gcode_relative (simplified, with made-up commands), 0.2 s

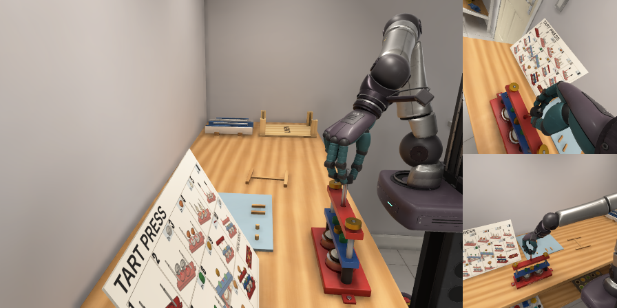R 362 358 210, 1 3 -100, 82 57 2, 20, tips 16 27 124, 24 62 126, 7 62 125, -11 43 56, -22 42 51. Base. Camera 540 1051 488, 8 -94 -32, -100 -9 0

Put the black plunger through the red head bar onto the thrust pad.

G91 G1 X0.3 Y0.0 Z-12.1 A0.0 B0.0 C0.0 S4.8
